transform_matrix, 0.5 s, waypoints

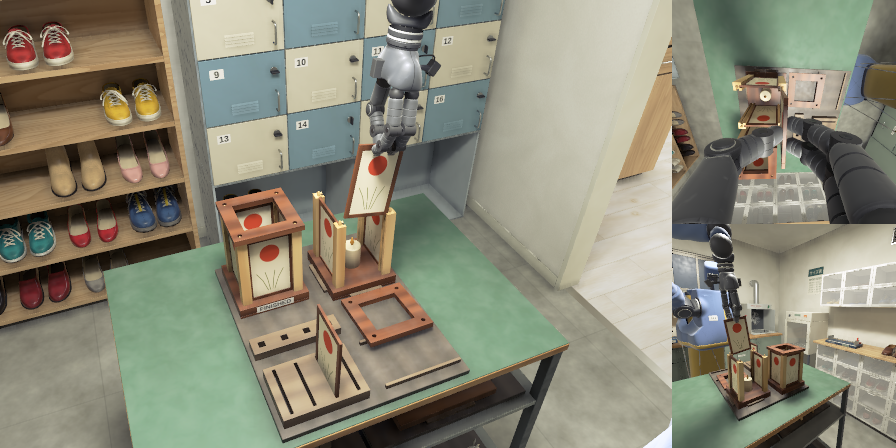R 781 -235 360, -3 19 -98, -98 20 7, 0, tips 0 -11 176, 15 11 178, -15 12 178. Base. Camera 67 369 880, 65 -46 -61, -56 -83 2
matrix: -0.207 -0.978 -0.032 0.781 -0.963 0.197 0.186 -0.235 -0.175 0.069 -0.982 0.360; gripper: 0.000; thumb: 0.000 -0.011 0.176; index: 0.015 0.011 0.178; middle: -0.015 0.012 0.178
base: 0.000 0.000 0.000

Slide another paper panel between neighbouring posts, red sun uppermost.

matrix: -0.210 -0.976 -0.060 0.786 -0.978 0.209 0.020 -0.212 -0.007 0.063 -0.998 0.352; thumb: 0.000 -0.001 0.171; index: 0.015 0.002 0.174; middle: -0.015 0.004 0.175
